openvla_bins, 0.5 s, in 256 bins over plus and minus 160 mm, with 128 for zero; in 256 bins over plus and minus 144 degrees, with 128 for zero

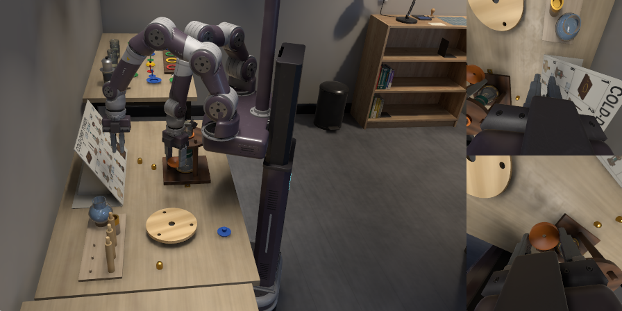R -226 18 1750, -6 86 51, -81 -34 47, 58. L -421 -25 1637, -4 91 41, -99 0 -11, 17. Base. Camera 1103, 6 -85 -52

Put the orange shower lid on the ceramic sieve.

142 36 147 128 128 128 132 128 128 128 128 128 128 46 128 128 128
